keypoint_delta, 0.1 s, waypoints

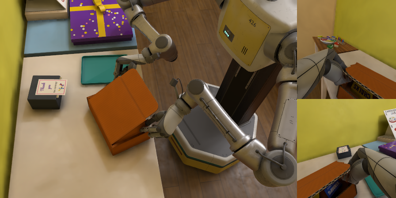R -70 914 668, -36 68 -64, -91 -11 40, 1, tips 16 36 135, 17 58 136, 7 49 67, -11 47 60. L 33 913 470, -74 67 8, 20 10 98, 2, tips 16 -34 136, 19 -56 136, 7 -48 68, -11 -47 60. Base. Camera 1016, 5 84 55, 100 -5 0

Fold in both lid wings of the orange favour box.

R497499497500501503508502499t500500500i500500500m500500500r500500500 L496498498503503500504505508t500499499i500499500m500500501r500500500 B500500500
